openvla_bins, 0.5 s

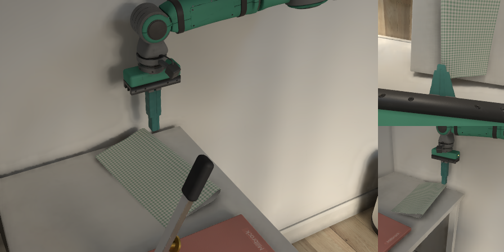R -89 -3 1138, -2 81 59, -87 27 -40, 0. Camera 1432, -1 -84 -55

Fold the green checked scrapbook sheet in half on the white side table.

123 134 126 133 114 123 1
